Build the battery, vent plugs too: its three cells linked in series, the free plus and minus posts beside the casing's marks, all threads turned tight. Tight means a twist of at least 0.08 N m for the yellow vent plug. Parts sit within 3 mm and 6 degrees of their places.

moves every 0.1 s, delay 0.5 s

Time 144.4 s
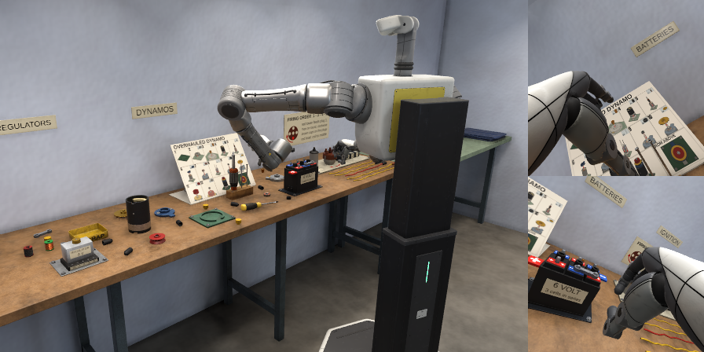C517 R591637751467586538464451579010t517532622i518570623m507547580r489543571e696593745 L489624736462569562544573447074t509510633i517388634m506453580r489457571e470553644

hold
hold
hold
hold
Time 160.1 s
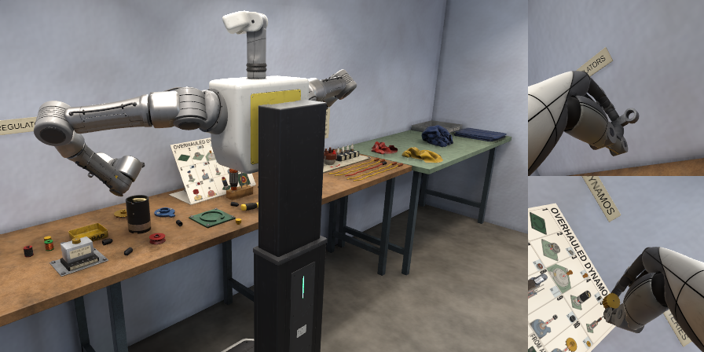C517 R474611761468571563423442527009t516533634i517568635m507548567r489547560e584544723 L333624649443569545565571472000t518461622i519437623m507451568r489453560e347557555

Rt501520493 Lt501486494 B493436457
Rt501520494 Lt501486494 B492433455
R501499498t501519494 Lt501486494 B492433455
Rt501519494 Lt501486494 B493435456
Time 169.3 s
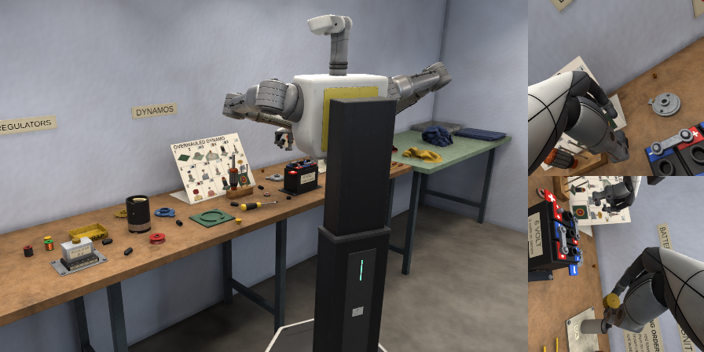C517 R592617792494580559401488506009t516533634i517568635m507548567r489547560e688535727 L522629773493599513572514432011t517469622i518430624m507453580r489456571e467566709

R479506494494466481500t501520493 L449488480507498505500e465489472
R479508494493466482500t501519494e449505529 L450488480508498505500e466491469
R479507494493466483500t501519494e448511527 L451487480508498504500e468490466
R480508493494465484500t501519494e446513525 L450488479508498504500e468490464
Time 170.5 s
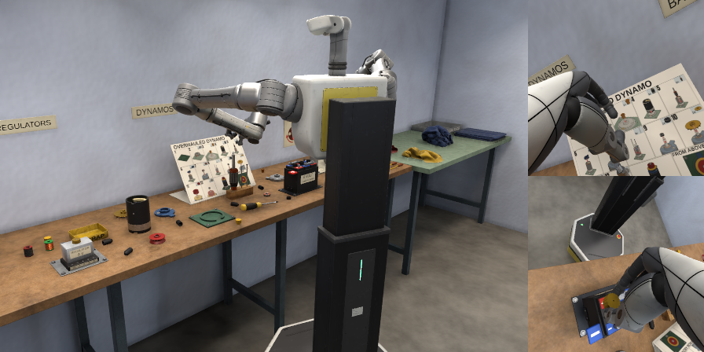C517 R569626785496596529495529404009t516533634i517568635m507548567r489547560e632523758 L460614750474586543571547447011t517469622i518430624m507453580r489456571e423554672

R480510494493462494500t501520493 L482533491510498504500
R481511494493463495500t501519494 L494534496507499503500
R482510494494464496500t501519494 L500526499504499502500
R485508494495468498500t501519494 L502513499502499501500
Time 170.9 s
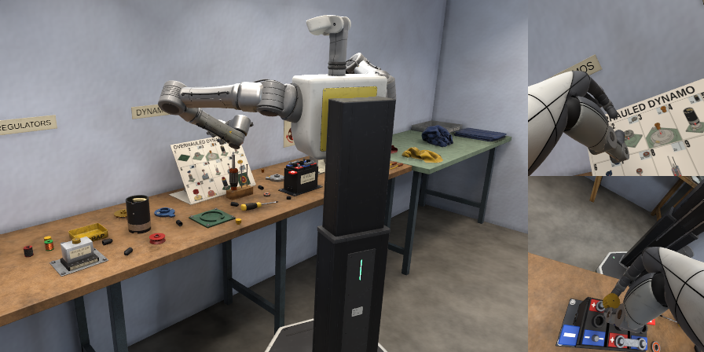C517 R560630782498598519548517414009t516533634i517568635m507548567r489547560e610527761 L439610743468578553569558456011t517469622i518430624m507453580r489456571e414550653

R488505494495474499500t501519494
R492504496496481499500t501520493
R495502498498488500500t501520493 L502498500
R498501498t501519494
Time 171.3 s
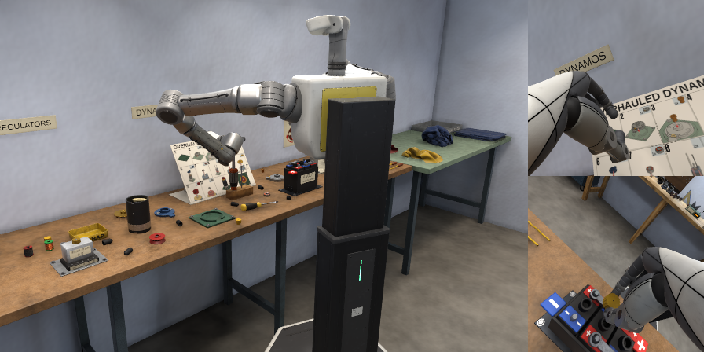C517 R552634780500600507587504451009t516533634i517568635m507548567r489547560e592532759 L431622740463570561566566465011t517469622i518430624m507453580r489456571e413558648

R500500499t501519494
R501500499501500500500t501519494
Rt501519494
R502499499500500500500t501520493
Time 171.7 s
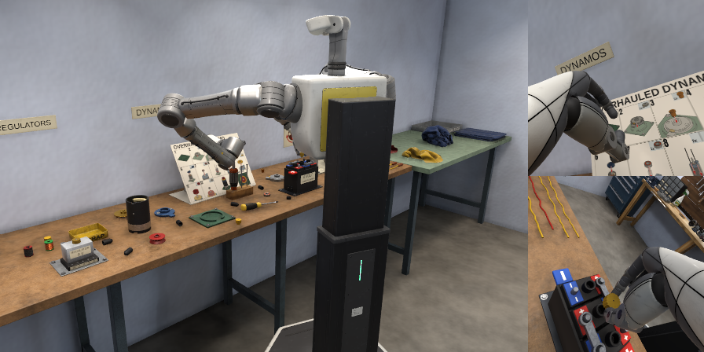C517 R547636778500600500599500483009t516533634i517568635m507548567r489547560e583533757 L431624740462569562566567466011t517469622i518430624m507453580r489456571e414562649

Rt501520493
Rt501519494
Rt500519494
Rt500519494
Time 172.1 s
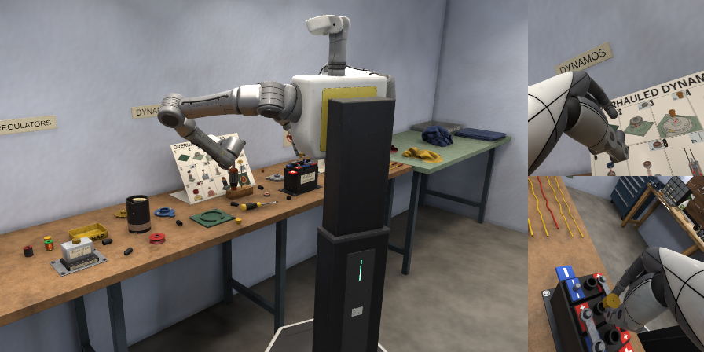C517 R546636778500600500599500486009t516533634i517568635m507548567r489547560e583533757 L431624740462569562566567466011t517469622i518430624m507453580r489456571e414562649

R502499500t500520493 L502499500
Rt501520493
Rt500520493
R502500499t500519494
Rt500519494
Rt500519494
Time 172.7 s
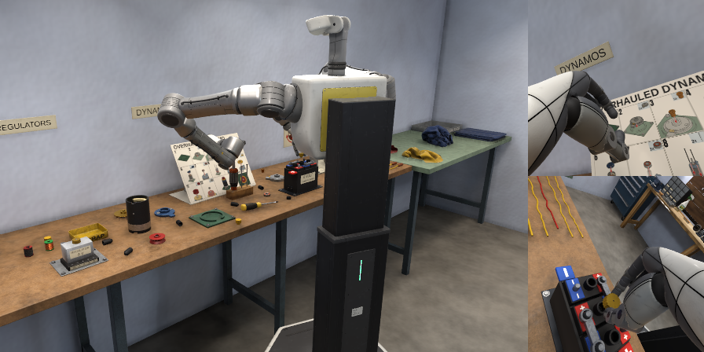C517 R547636778500600500599500486009t516533634i517568635m507548567r489547560e583533757 L431624740462569562566567466011t517469622i518430624m507453580r489456571e414562649

Rt500520494 Lt500501502i500498502
Rt500520493 Lt498508508i498488509
Rt500520493 Lt495523512i498473511
Rt500520493 Lt494533509i499467507
Rt500519494 Lt495531502i501474501
Rt500519494 Li501486498
Rt500519494 Lt499508498
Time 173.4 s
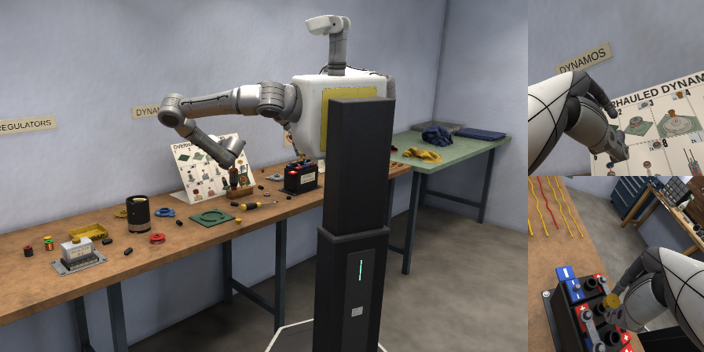C517 R547636778500600500599500486009t516533634i517568635m507548567r489547560e583533757 L431624740462569562566567466012t516469622i518429625m507453580r489456571e414562649

Rt500520493
Rt500520493
R503503498t500520493 Lt500501500
R504509497t500519494
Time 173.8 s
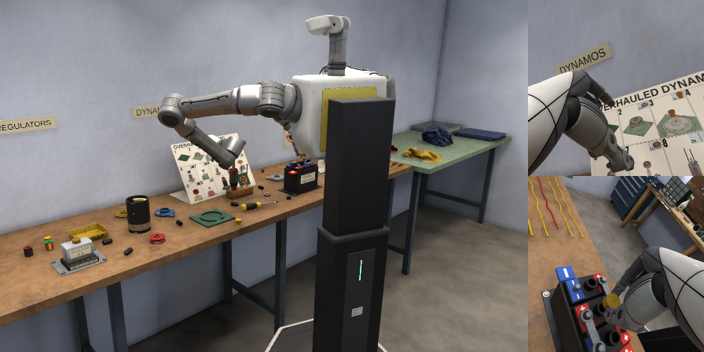C517 R547636778500600500599500486009t516533634i517568635m507548567r489547560e583533757 L431624740462569562566567466063t510502635i516392636m507453580r489456571e414562649

R504513497t500519494
R503512498t500519494
R502509499t500520494
R501507499t500520493
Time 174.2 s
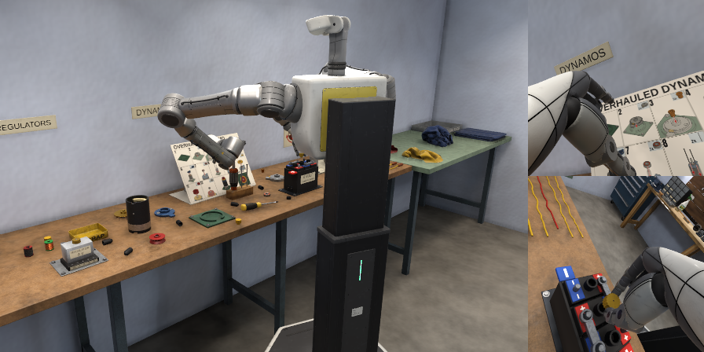C517 R547636778500600500599500486009t516533634i517568635m507548567r489547560e583533757 L431624740462569562566567466072t509510633i517390635m507453580r489456571e414562649

R501504499t500520493
Rt501520493
Rt500520493
R502501499t500520493 L502499500
